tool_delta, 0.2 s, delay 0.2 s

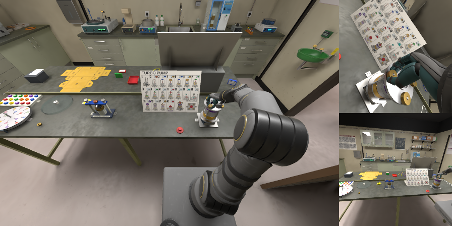R 246 492 472, -2 100 4, -35 -5 93, 18, tips 12 23 104, 20 51 105, 5 55 105. Base. Head 0 50. Camera 688, 0 77 64, 100 0 0

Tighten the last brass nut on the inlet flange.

R499500500500500501487t500500500i500500500m500500500 B500500500
